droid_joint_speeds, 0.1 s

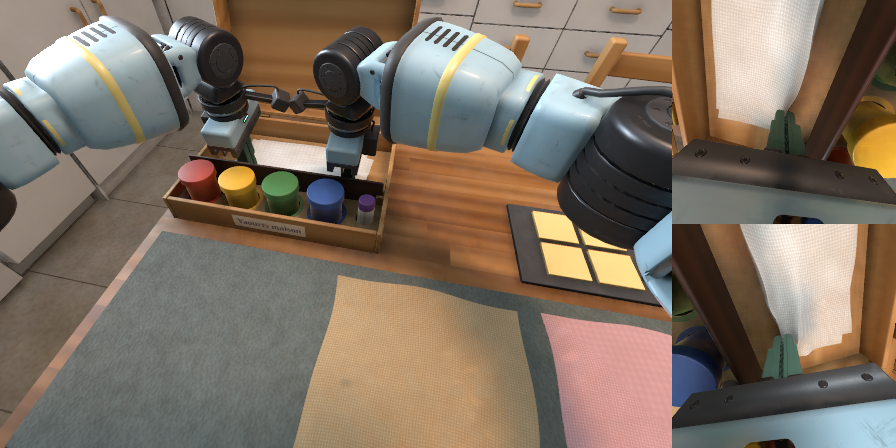R joints 126 4 -93 57 85 -84 -24, 659 -21 30, 13 -2 -99, 97 -21 13, 2. L joints 124 20 -87 59 84 -83 -63, 698 163 32, 14 -3 -99, -97 21 -14, 2. Torso joints 261. Base. Head 0 50. Camera 234 0 407, 64 0 -77, 0 -100 0

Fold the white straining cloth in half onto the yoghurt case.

[0.00, 0.01, 0.00, 0.02, 0.00, 0.00, 0.01, 0.78, 0.00, 0.00, 0.00, -0.01, 0.00, 0.00, -0.01, 0.78, 0.000, 0.000, 0.000, 0.00, 0.00, 0.00]
